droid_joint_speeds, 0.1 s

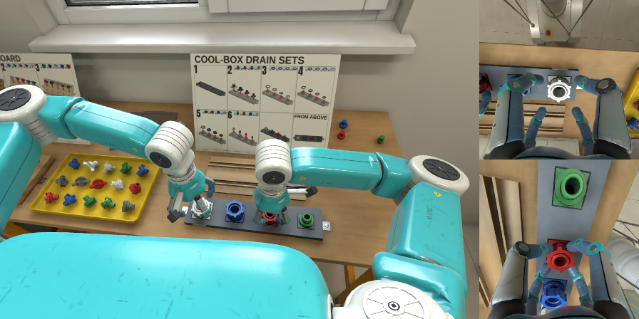R joints 63 47 -59 131 -104 100 134, 329 -153 37, 1 0 -100, -74 67 0, 36, tips 0 -22 121, 25 0 122, 0 27 122, -29 0 123. L joints 95 33 -79 118 -88 83 -122, 325 33 86, -1 -1 -100, -69 72 0, 65, tips 0 39 123, 39 0 123, 0 -39 123, -39 0 123. Torso joints 332. Base. Camera 33 -142 630, 62 11 -78, 8 -99 -8

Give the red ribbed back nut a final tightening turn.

[0.00, 0.00, 0.00, 0.00, 0.00, 0.00, 0.00, 0.67, 0.000, -0.015, 0.001, 0.016, 0.000, 0.002, 0.000, 0.017, 0.001, -0.018, 0.000, 0.001, 0.01, -0.07, -0.01, -0.07, -0.01, -0.01, 0.96, 0.60, 0.000, -0.015, -0.005, -0.016, 0.000, -0.005, 0.000, 0.016, -0.005, 0.016, 0.000, -0.005, 0.000, 0.000, 0.000, 0.00]
